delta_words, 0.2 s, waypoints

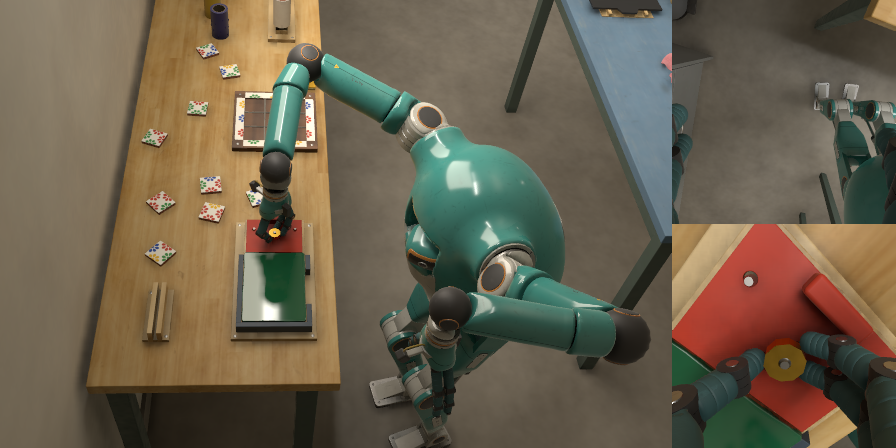R -52 1461 1179, -1 100 0, 65 0 76, 22, tips 0 -21 146, 12 19 147, -12 17 147. L 265 1278 695, 0 100 0, -31 0 95, 126, tips 0 75 145, 12 -74 147, -12 -74 147. Base. Camera 1518, 5 77 64, 100 -7 0

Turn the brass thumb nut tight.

R left 1 down 2 cw 20 close 18t500523490i500483494m500486494 L right 0 B500500500
